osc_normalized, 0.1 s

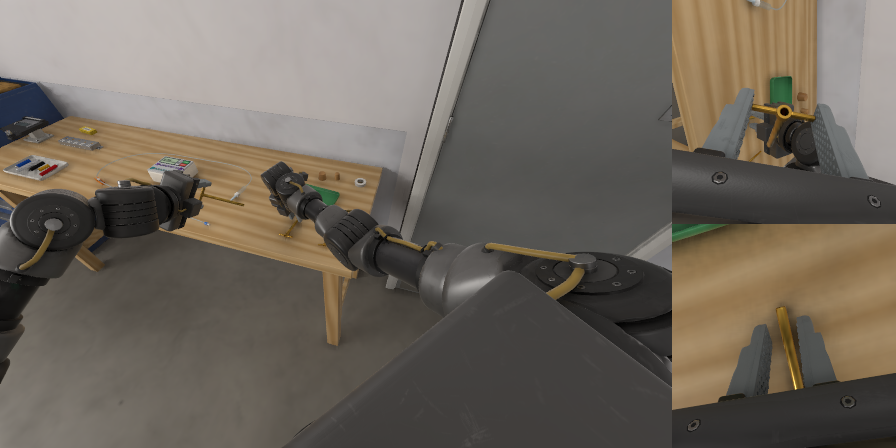R 723 -282 26, 14 -21 -97, -84 -54 0, 23. L 682 -41 271, 67 -49 -55, 17 -63 76, 49. Camera 117 -44 672, 57 -38 -73, -55 -83 0

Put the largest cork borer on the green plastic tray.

[0.003, -0.001, -0.023, 0.000, 0.000, 0.000, 0.59, 0.000, 0.000, 0.000, 0.000, 0.000, 0.000, 0.29]
